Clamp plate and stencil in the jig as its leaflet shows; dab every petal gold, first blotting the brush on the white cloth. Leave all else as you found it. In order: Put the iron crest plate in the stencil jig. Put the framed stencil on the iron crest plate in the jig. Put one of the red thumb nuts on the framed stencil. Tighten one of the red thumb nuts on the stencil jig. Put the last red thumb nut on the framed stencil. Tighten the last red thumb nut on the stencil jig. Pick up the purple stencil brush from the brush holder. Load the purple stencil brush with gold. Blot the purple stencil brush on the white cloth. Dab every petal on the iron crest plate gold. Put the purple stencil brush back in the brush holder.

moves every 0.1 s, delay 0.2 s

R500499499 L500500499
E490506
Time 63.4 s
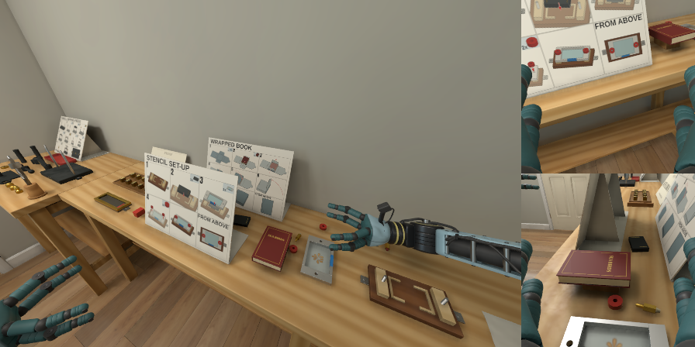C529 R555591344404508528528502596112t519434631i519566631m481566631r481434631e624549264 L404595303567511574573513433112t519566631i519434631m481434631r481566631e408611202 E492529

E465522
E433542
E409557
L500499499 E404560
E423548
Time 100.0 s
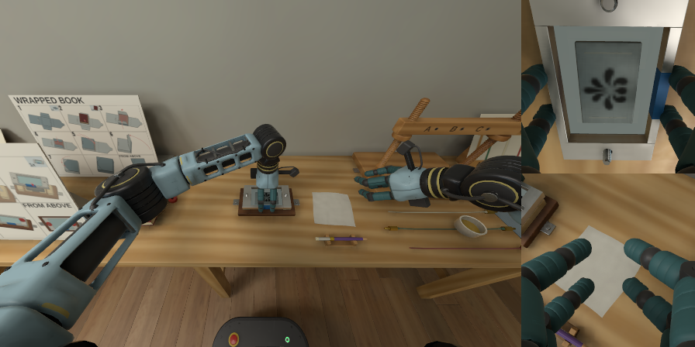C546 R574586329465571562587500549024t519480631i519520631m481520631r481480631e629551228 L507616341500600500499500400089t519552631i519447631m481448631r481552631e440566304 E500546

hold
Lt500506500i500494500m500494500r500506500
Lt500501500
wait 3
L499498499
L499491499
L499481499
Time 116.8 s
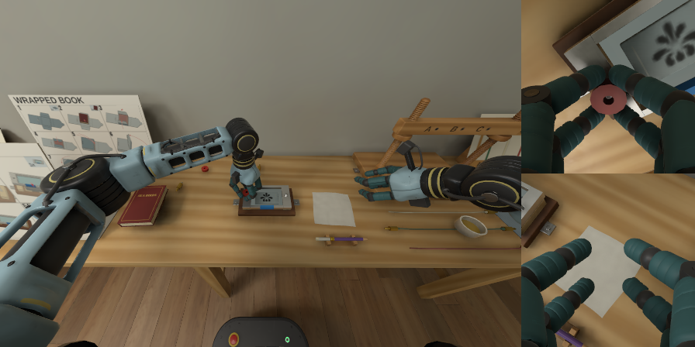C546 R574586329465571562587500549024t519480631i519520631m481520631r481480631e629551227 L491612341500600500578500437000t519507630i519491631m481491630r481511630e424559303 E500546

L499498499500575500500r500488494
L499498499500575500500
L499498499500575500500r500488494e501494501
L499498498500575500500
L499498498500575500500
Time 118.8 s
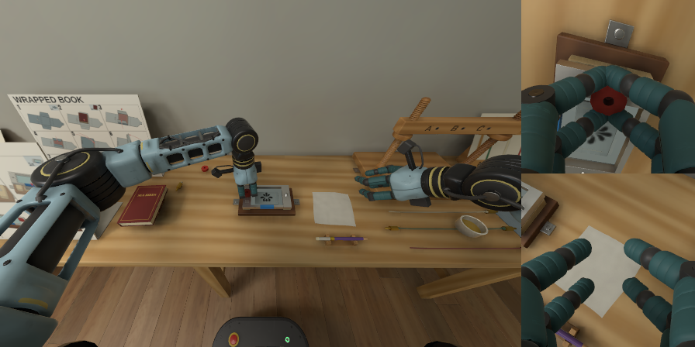C546 R574586329465571562587500549024t519480631i519520631m481520631r481480631e629551227 L491612341500600499487501599000t519503628i519495629m481494629r481507628e424555303 E500546

L499497499500562500500
L499497499500541500500
hold
hold
Lt499496499i500509496m500508497r500493497
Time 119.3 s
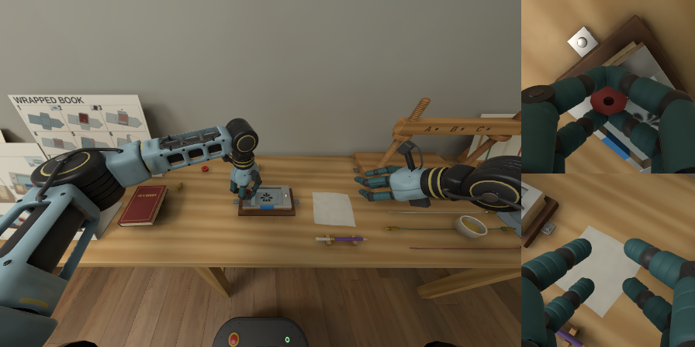C546 R574586329465571562587500549024t519480631i519520631m481520631r481480631e629551227 L491612341500600500568500574000t519503628i519496629m481494629r481507628e424555303 E500546

hold
hold
L499498499500501500500t499497498i500508496m500507497r500494497
L499498499500503500500t499504500i500500499m500500499r500501500
L499499499t499511501i500492501m500493501r500507502
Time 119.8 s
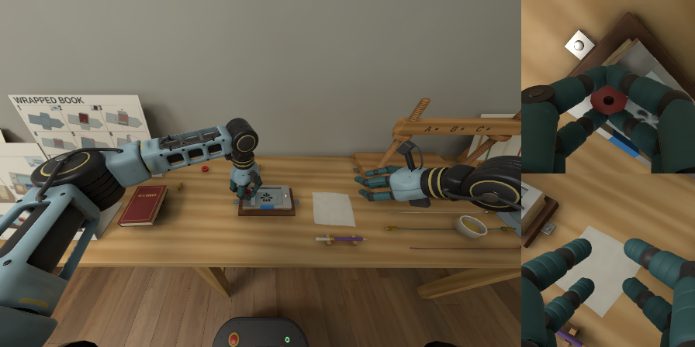C546 R574586329465571562587500549024t519480631i519520631m481520631r481480631e629551227 L491612341500600500573500569000t519503629i519495630m481493630r481507629e424555303 E500546

L499499499501500500500t499512502i500490501m500491502r500508502
L500499499501484500500t499511502i500489501m500491502r500508502e500497500
L499500499500462500500t500507501i500491501m500493501r500508502
L499500499500442500500t500502500i500496500m500497500r500503500
L499500499500431500500t500499500i500500501m500499500
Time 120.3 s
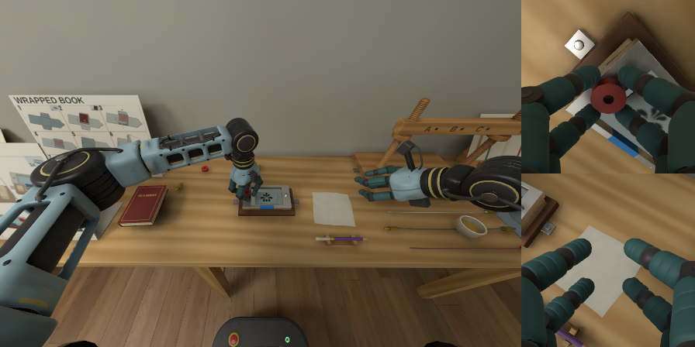C546 R574586329465571562587500549024t519480631i519520631m481520631r481480631e629551227 L491612341500600500569500572015t518516631i519485631m481485631r481515631e424555303 E500546

L499500499500426500500i500501500m500501500r500499500e501501500
L499500499500424500500r500499500
L499500499500423500500i500501500
L499500499500423500500e500500500
L499499499500423500500
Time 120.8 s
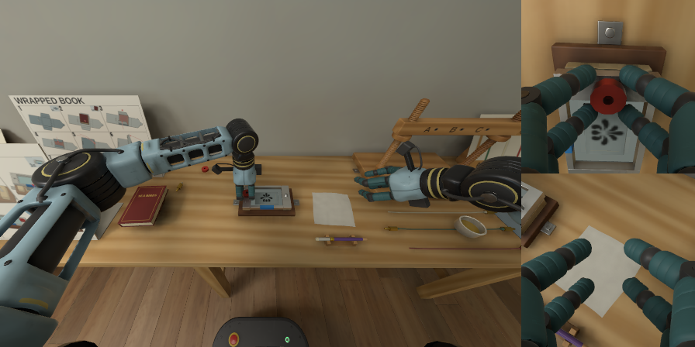C546 R574587329465571562587500549024t519480631i519520631m481520631r481480631e629551228 L491612341500600500488500599017t518516631i519483631m481484631r481516631e424556303 E500546

L499499499500423500500
L499499499500423500500
L499499499500423500500
L499500499500423500500e501502500
L499500499500423500500
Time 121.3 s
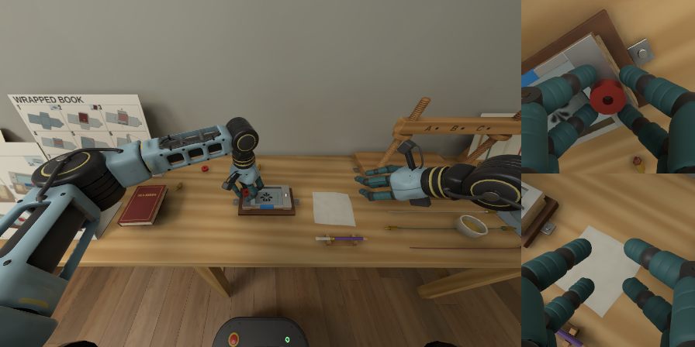C546 R574586329465571562587500549024t519480631i519520631m481520631r481480631e629551228 L491611341500600500410500543016t518516631i519484631m481484631r481516631e424555303 E500546

L499500499500423500500
L499499499501423500500
L499499499501423500500e501502500
L499499499501423500500
L499499499501422499500
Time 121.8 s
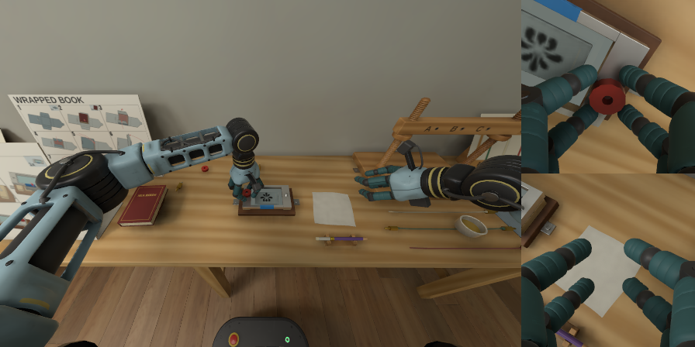C546 R574586329465571562587500549024t519480631i519520631m481520631r481480631e629551228 L491612341500600500415499447016t518516631i519484631m481484631r481516631e424557303 E500546

L499500499500422499500e500502500
L499500499500423499500
L499500499500423500500
L499499499500423500500
L500499499500423500500e501502500
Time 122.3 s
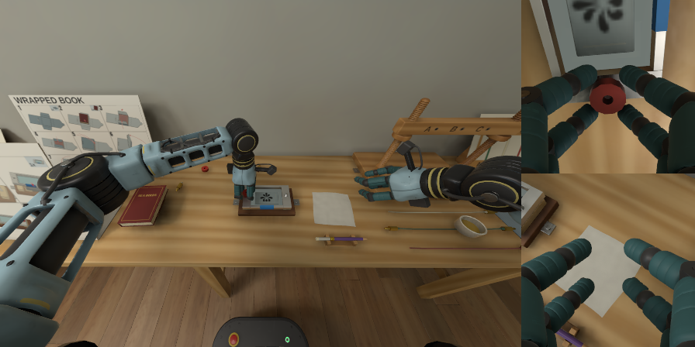C546 R574586329465571562587500549024t519480631i519520631m481520631r481480631e629551228 L491612341500600500500500400016t518516631i519484631m481484631r481516631e424558303 E500546

L499499499501423500500
L499499499501423500500
L499499498501423500500
L499500499500423500500e502504500
L499500499500437500500
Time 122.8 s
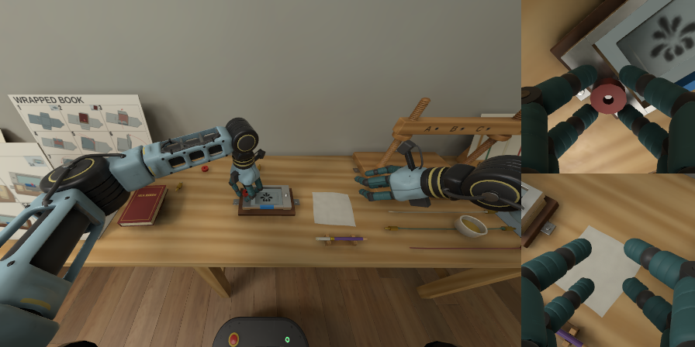C546 R574586329465571562587500549024t519480631i519520631m481520631r481480631e629551228 L491612341500600500584500446016t518516631i519484631m481484631r481516631e424559303 E500546

L499500499500458500500
hold
hold
hold
hold
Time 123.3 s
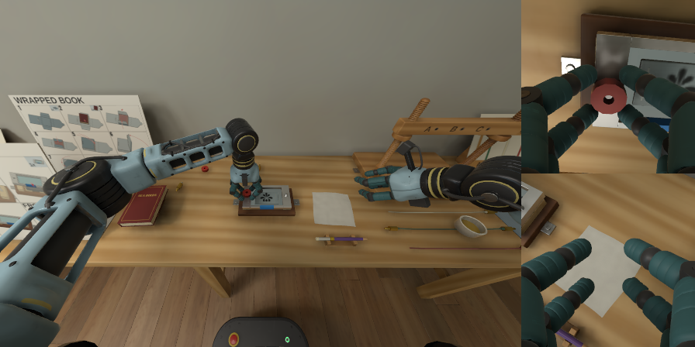C546 R574586329465571562587500549024t519480631i519520631m481520631r481480631e629551227 L491612341500600500600500508016t518516631i519484631m481484631r481516631e424560303 E500546

Lt500499500i500502500m500502500r500499500
L499499499500503500500t500495500i500506500m500505500r500495500
L499499499500506500500m500505500
L499499499500511500500t500495500i500506500m500505500r500495500
L500500499500518500500t500495500i500506500m500505500r500495500
L499500499500534500500t500499500i500506500m500505500r500495500
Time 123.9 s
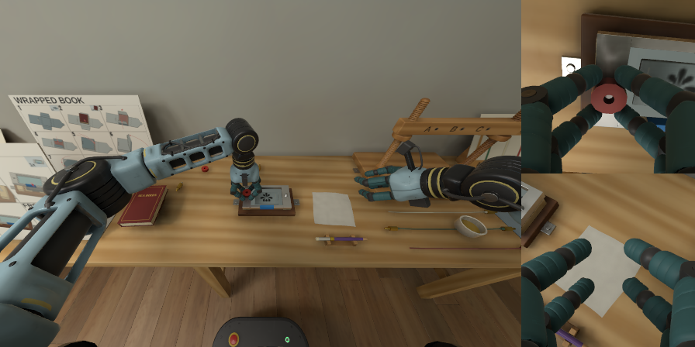C546 R574586329465571562587500549024t519480631i519520631m481520631r481480631e629551228 L491612341500600500600500506007t518512631i519488631m481488631r481512631e425560303 E500546

L499500499500551500500t500501500i500506500m500505500r500495500
L499500499500564500500t500497499i500505498m500503499r500497499e501496501
L499500499500571500500t500491497i500512494m500510495r500490495
L500500499500574500500t500487495i500518490m500517491r500483491
L499499498500575499500t500487494i500520489m500518490r500481490
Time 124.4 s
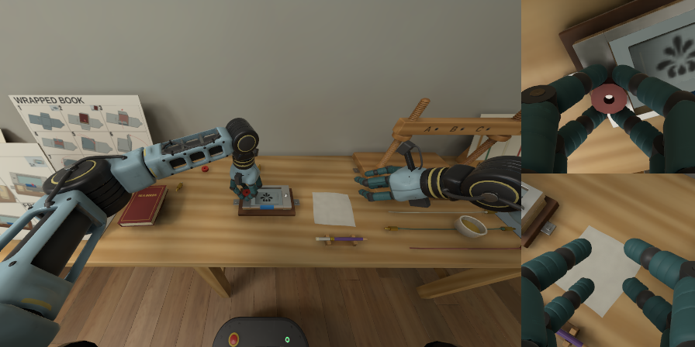C546 R574586329465571562587500549024t519480631i519520631m481520631r481480631e629551227 L491612341500600500589500454002t519510631i519492632m481492632r481510632e425560303 E500546

L499499498500575499500e500495501
L499499498500575500500t499489495i500520489m500517491r500482491
L499498498500575500500
L499498498500575500500t499490495
L499498499499575500500
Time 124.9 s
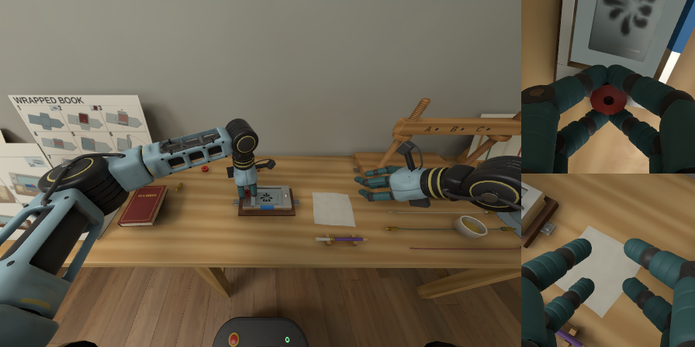C546 R574586329465571562587500549024t519480631i519520631m481520631r481480631e629551227 L491612341500600500513500401000t519505630i519493631m481495630r481507630e424558302 E500546

L499498499500575500500e501494501
L499498499500575500500
L499498498500575500500
L499498498500575500500
L499498498500575500500
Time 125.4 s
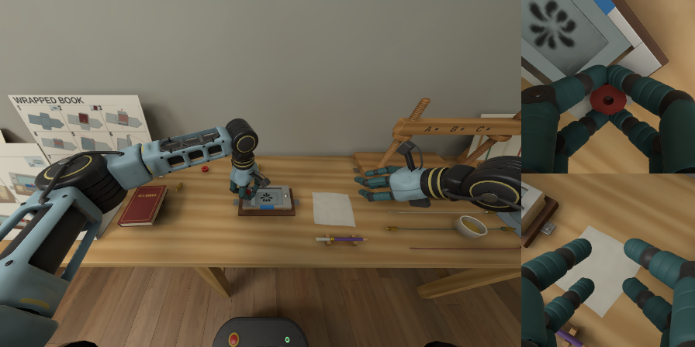C546 R574586329465571562587500549024t519480631i519520631m481520631r481480631e629551227 L491612341500600500425500434000t519505630i519493631m481495630r481507630e424557303 E500546

L499498498500575500500
L499498498500575500500e502496501
L499498498500575500500
L499498498500575500500
L499498499500575500500
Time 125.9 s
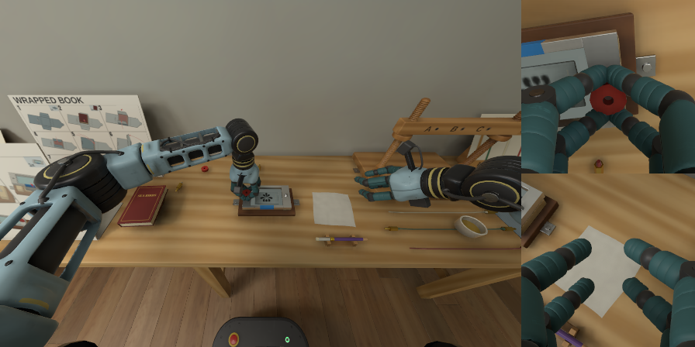C546 R574586329465571562587500549024t519480631i519520631m481520631r481480631e629551227 L491612341500600500403500525000t519505630i519493631m481495630r481507630e424557303 E500546

L499498499501575500500e502497501
L499498499501575500500
L499498499501575500500
L499498499500575500500
L499498499500575500500e502497501
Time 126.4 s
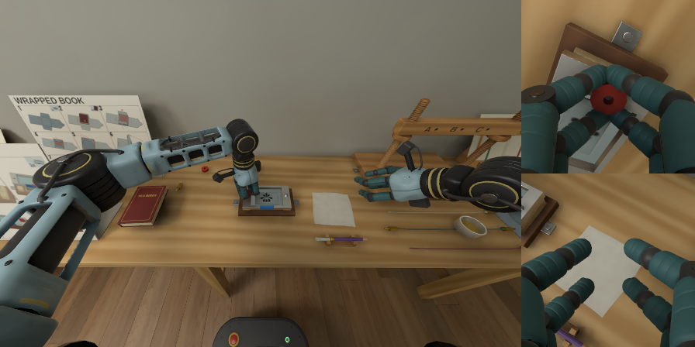C546 R574587329465571562587500549024t519480631i519520631m481520631r481480631e629551227 L491613341500600500466500594000t519505630i519493631m481495630r481507630e424556303 E500546

L499498499500575500500
L499498499500572500500
L499498499500554500500
hold
hold
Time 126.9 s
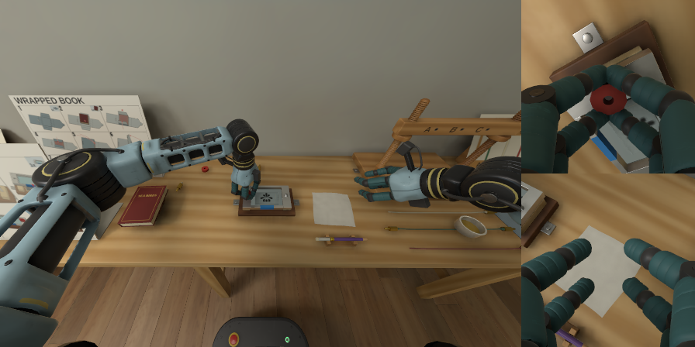C546 R574587329465571562587500549024t519480631i519520631m481520631r481480631e629551227 L491613341500600500558500582000t519505630i519493631m481495630r481507630e424555303 E500546

Lt499492496i500517491m500514493r500485492
Lt499494497i500514493m500511495r500488494
hold
L499498499501501500500
L499498499501502500500t499497498i500509495m500506496r500493496
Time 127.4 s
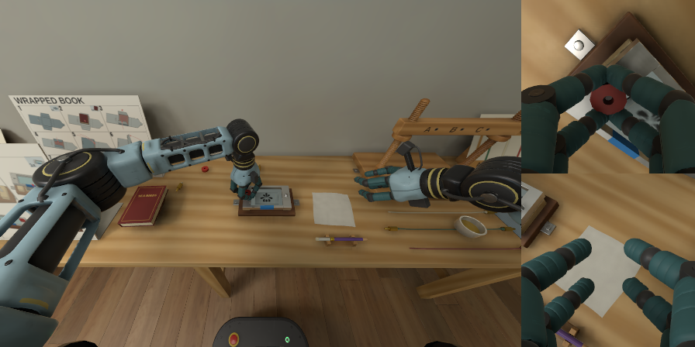C546 R574587329465571562587500549024t519480631i519520631m481520631r481480631e629551227 L491613341500600499572501569000t519505630i519493631m481495630r481507630e424555303 E500546

L499498499501504500500t499505500i500499498m500496499r500502499
L499499499500502500500t499510501i500492500m500490501r500508501
L499499499500495500500t499510501i500491500m500489501r500508501
L499499499500475500500t500509501i500491500m500489501r500509501e500498500
L499500499500454499500i500495500m500492501r500505500
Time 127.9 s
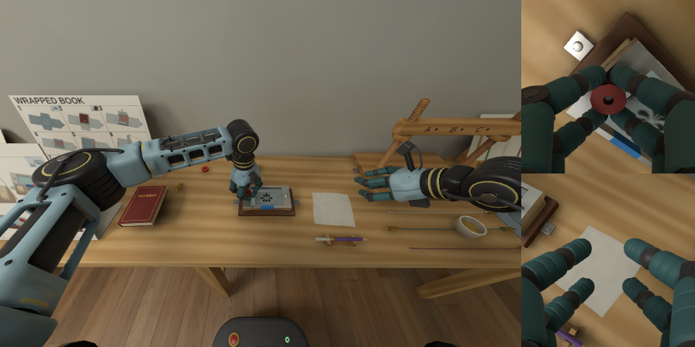C546 R574587329465571562587500549024t519480631i519520631m481520631r481480631e629551227 L491612341500600500574500567006t519511630i519489631m481491630r481511630e424555303 E500546

L499500499500437499500t500501500i500499500m500498500r500501500
L499500499500428500500t500499500m500501500
L499499499500425500500e501501500
L499499499500423500500t500499500
L499499499500423500500
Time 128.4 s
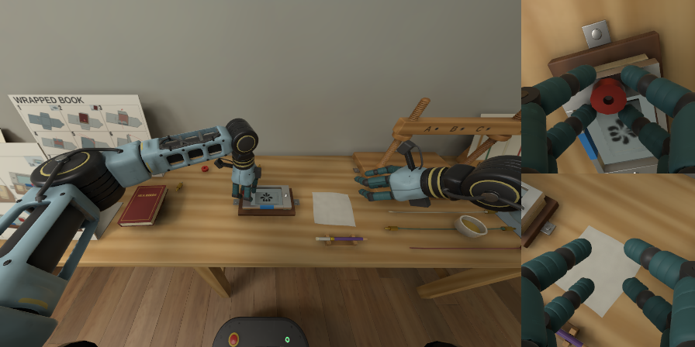C546 R574586329465571562587500549024t519480631i519520631m481520631r481480631e629551228 L491612341500600500509500600017t519517631i519483631m481483631r481516631e424555303 E500546

L499500499500423500500e501502500
L499500499500423500500
L499500499500423500500e500499500
L499500499500423500500
L499499499500423500500
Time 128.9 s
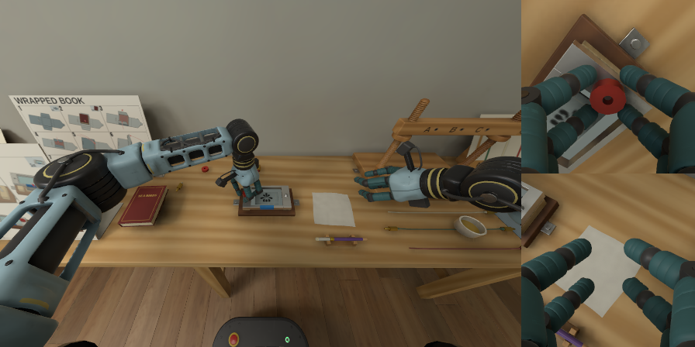C546 R574587329465571562587500549024t519480631i519520631m481520631r481480631e629551227 L491612341500600500428500569016t519516631i519484631m481484631r481516631e424556303 E500546

L499499499500423500500
L499499499500423500500
L499500499500423499500e500502500
L499500499501423499500
L499500499501423500500
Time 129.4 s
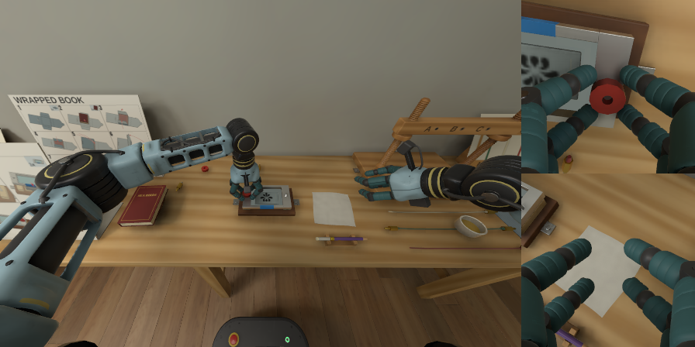C546 R574586329465571562587500549024t519480631i519520631m481520631r481480631e629551228 L491612341500600500403500476016t519516631i519484631m481484631r481516631e424557303 E500546

L499499499500423500500
L499499499500423500500e501502500
L499499499500423500500
L499500499501423500500
L499500499501423500500
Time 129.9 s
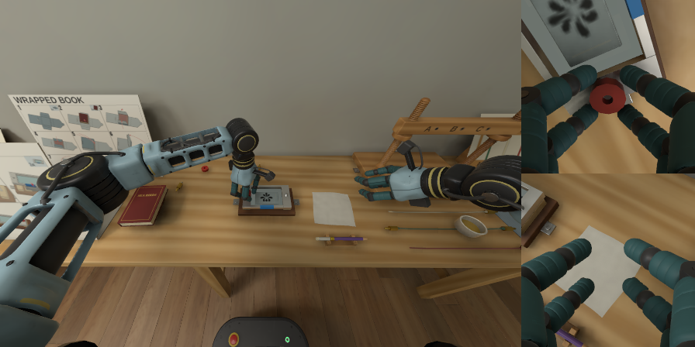C546 R574586329465571562587500549024t519480631i519520631m481520631r481480631e629551228 L491612341500600500468500405016t519516631i519484631m481484631r481516631e424558303 E500546

L499500499501423500500e501503500
L499499499500423499500
L499499499500423500500
L499499499500423500500
L499499499500423500500e501503500
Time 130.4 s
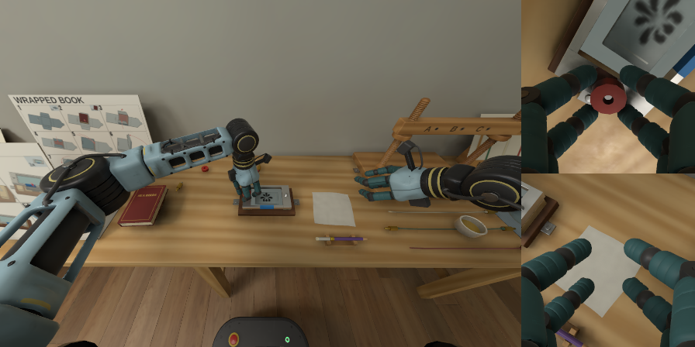C546 R574586329465571562587500549024t519480631i519520631m481520631r481480631e629551228 L491612341500600500562500422016t519516631i519484631m481484631r481516631e424559303 E500546

L500500499501426500500
L499500499501445500500
L499500498501467500500
L499499498500485500500
hold
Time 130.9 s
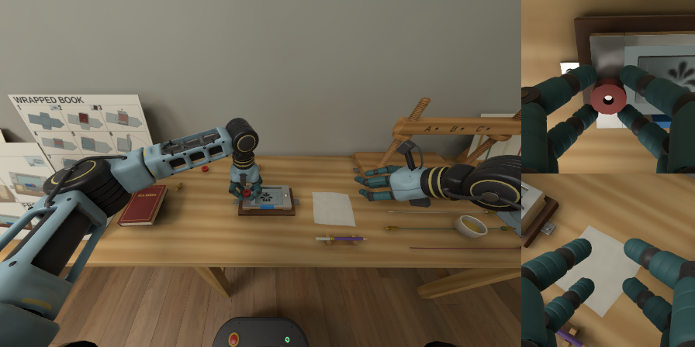C546 R574586329465571562587500549024t519480631i519520631m481520631r481480631e629551228 L491612341500600500600500501016t519516631i519484631m481484631r481516631e425560303 E500546

hold
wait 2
L499500499500503500500t500496500i500505500m500504500r500495500
L499500499500506500500
L499500499500511500500t500495500m500504500r500495500
L499500499500518500500t500495500i500505500m500504500r500495500
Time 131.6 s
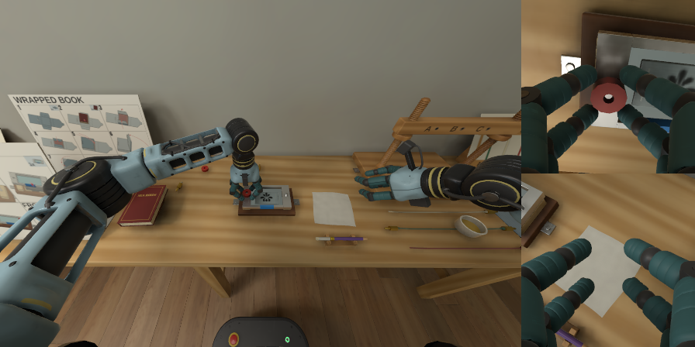C546 R574586329465571562587500549024t519480631i519520631m481520631r481480631e629551228 L491612341500600500600500509015t519516631i519484631m481484631r481515631e425560303 E500546

L499499499500534500500t500498500i500505500m500504500r500495500
L499499499500551500500t500501500i500500499m500504500r500495500e501495501
L499499499500564500500i500499500m500504500r500495500
L499499499500571499500m500505500r500499499
L499500499500574499500m500505500
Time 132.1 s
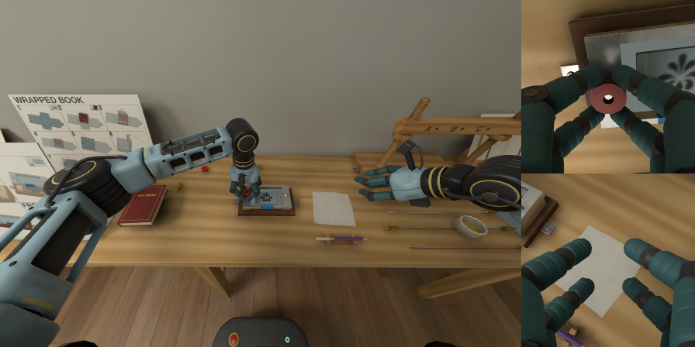C546 R574586329465571562587500549024t519480631i519520631m481520631r481480631e629551227 L491612341500600500598500479005t519511631i519489631m481490631r481509632e425560303 E500546

L499500500500575499500t500496499i500506498m500504498r500493497e501497501
L500500500500575500500t500491497i500514494m500509495r500486494
L500499500500575500500t500487494i500520490m500515491r500479490
L500499499500575500500i500519491m500516491r500480490e501495501
L500499499500575500500t500490495i500518491r500480490
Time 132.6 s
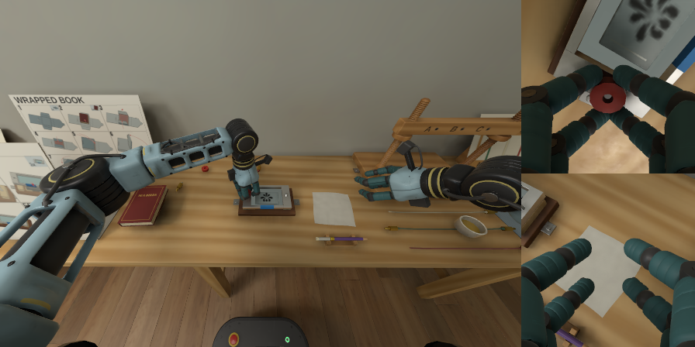C546 R574586329465571562587500549024t519480631i519520631m481520631r481480631e629551228 L491612341500600500541500409005t519510631i519489631m481495630r481507631e424559303 E500546

L500498499500575500500
L499498499500575500500
L499498498500575500500e499495500
L499498498500575500500
L499498498500575500500
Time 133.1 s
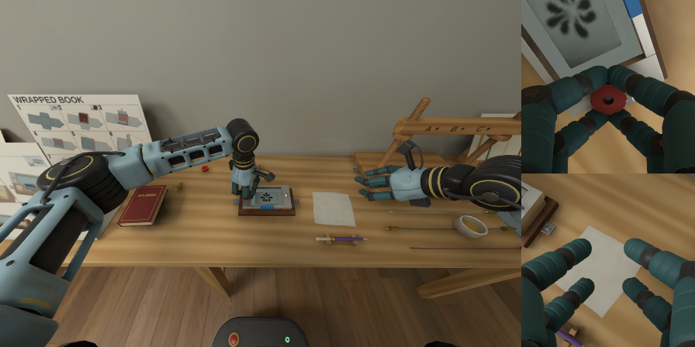C546 R574586329465571562587500549024t519480631i519520631m481520631r481480631e629551227 L491612341500600500439500421000t519506629i519493630m481495630r481506631e424557303 E500546

L499498498499575500500
L499498498499575500500
L499498498499575500500e502496501
L499498498500575500500
L499498498500575500500
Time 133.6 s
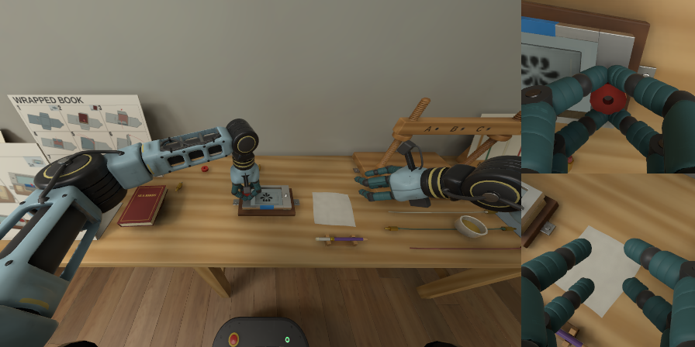C546 R574586329465571562587500549024t519480631i519520631m481520631r481480631e629551227 L491612341500600500400500496000t519506629i519493630m481495630r481505631e424557303 E500546

L499498498500575500500
L499498499500575500500
L499498499500575500500e502496501
L499498499500575500500
L498498499500575500500
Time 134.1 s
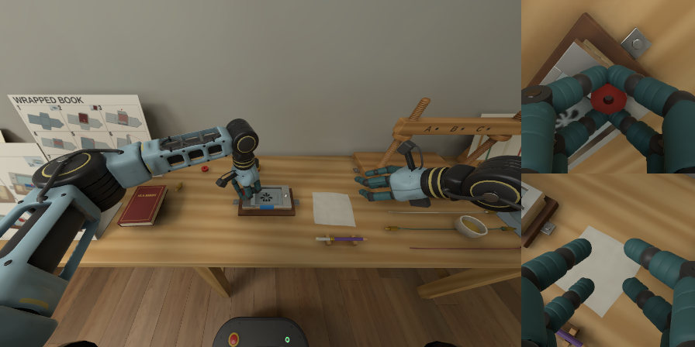C546 R574586329465571562587500549024t519480631i519520631m481520631r481480631e629551227 L491612341500600500441500581000t520506629i519493630m481495630r481506631e424556303 E500546

L499498499500575500500
L499498499500575500500
L499498499500572500500e502495501
L499498499500554500500
hold
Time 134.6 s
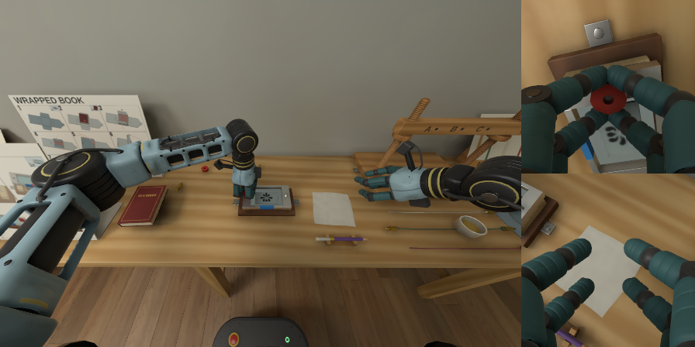C546 R574586329465571562587500549024t519480631i519520631m481520631r481480631e629551227 L491612341500600500542500591000t520506629i519493630m481495630r481506631e424555303 E500546

hold
L499498499501505500500t499494498i500513494m500514493r500483491
Lt499496498i500510495m500511494r500486493
hold
Lt499496498
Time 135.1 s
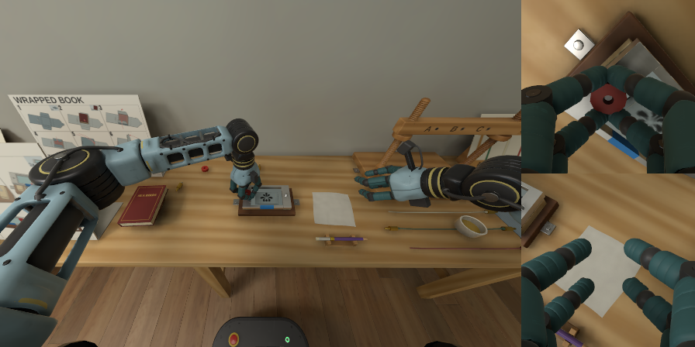C546 R574586329465571562587500549024t519480631i519520631m481520631r481480631e629551227 L491612341500600499572500569000t520506629i519493630m481495630r481506631e424554303 E500546

L499498499500502500500t499499499i500506497m500507496r500492495
L499499499500503500500t499505502i500498500m500497500r500502499
L499499499500502500500t499509502i500492501m500491501r500509500
L499499499500495500500t499509502i500491501m500490501r500510500
L499499499500476500500t499508501i500491501m500489501r500511500
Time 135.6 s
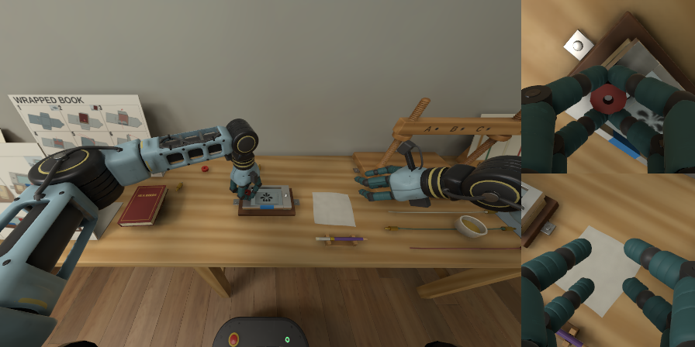C546 R574586329465571562587500549024t519480631i519520631m481520631r481480631e629551227 L491612341500600500574500568000t519508629i519492630m481494630r481506631e424554303 E500546

L498500499500454500500t500503501i500493501m500492501r500507501
L499500499500437500500i500498500m500498500r500502500
L499500499500428500500t500499500i500501500
L499500499500425500500m500502500e501502500
L499500499500423500500r500499500
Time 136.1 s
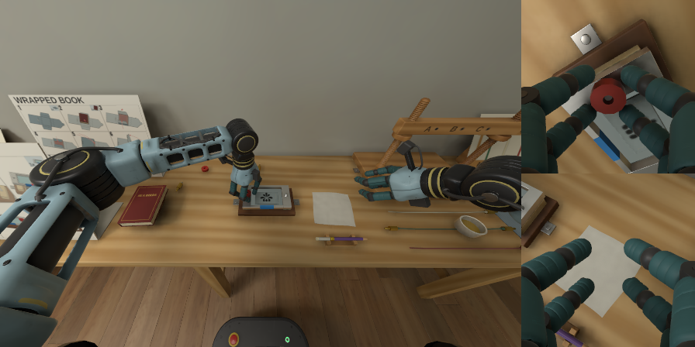C546 R574586329465571562587500549024t519480631i519520631m481520631r481480631e629551228 L491612341500600500546500589019t518517632i519482631m481482631r481518631e424555303 E500546

L499500499500423500500
L499500499500423500500e501502500
L499500498500423500500
L499499499500423500500
L499499499500423500500e500500500
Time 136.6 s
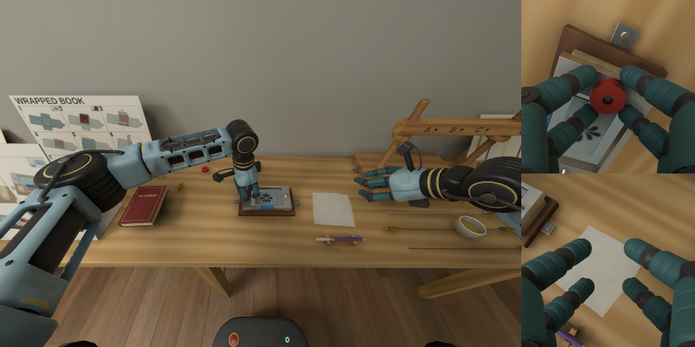C546 R574587329465571562587500549024t519480631i519520631m481520631r481480631e629551228 L491613341500600500451500587016t518516631i519484631m481484631r481516631e424556303 E500546

L499499499500423500500
L499499499500423500500
L499500499500423500500
L499500499500423500500e501502500
L499500499500423500500
